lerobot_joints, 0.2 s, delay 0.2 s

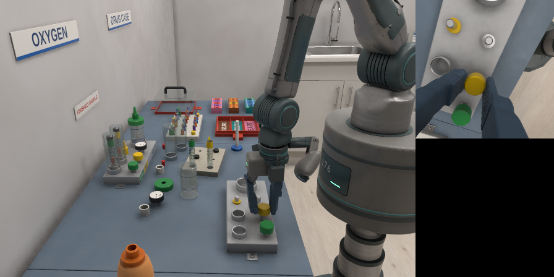R joints -18 37 130 -2 14 -60, 412 121 61, -1 -1 -100, -98 19 1, 30. Torso joints 238. Base. Camera 722 763 549, -22 -89 -40, -97 24 -2
{"j1.pos": -17.8, "j2.pos": 36.9, "j3.pos": 129.7, "j4.pos": -1.6, "j5.pos": 14.0, "j6.pos": -60.0, "grip.pos": 34, "t1.pos": 238.5, "forward.pos": 0.0, "left.pos": 0.0, "turn_left.pos": 0.0}

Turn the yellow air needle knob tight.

{"j1.pos": -18.6, "j2.pos": 37.4, "j3.pos": 128.1, "j4.pos": 1.0, "j5.pos": 15.0, "j6.pos": -9.6, "grip.pos": 30, "t1.pos": 238.5, "forward.pos": 0.1, "left.pos": -0.3, "turn_left.pos": 0.0}
